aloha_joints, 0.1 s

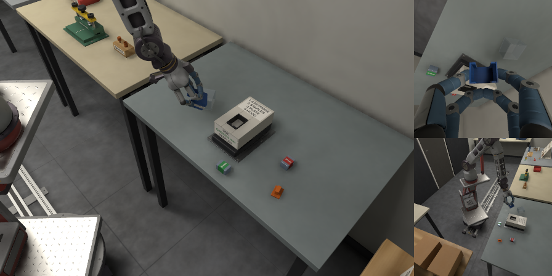R joints -26 42 124 15 -16 -74, 671 235 165, 47 15 -87, 4 98 20, 40, tips 18 -27 146, 18 30 147, -18 5 139, -18 -5 139. Torso joints 589. Base. Camera 682 -541 829, 2 66 -75, 100 -3 0
[-0.458, 0.736, 2.161, 0.258, -0.281, -1.291, 0.32, 0.018, -0.027, 0.146, 0.018, 0.030, 0.147, -0.018, 0.005, 0.139, -0.018, -0.005, 0.139, 0.589, 0.000, 0.000, 0.000]

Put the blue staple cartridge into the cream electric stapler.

[-0.385, 0.730, 1.994, 0.224, 0.072, -1.123, 0.21, 0.018, 0.015, 0.124, 0.018, -0.027, 0.111, -0.018, -0.024, 0.119, -0.018, 0.024, 0.119, 0.589, 0.000, 0.000, 0.000]
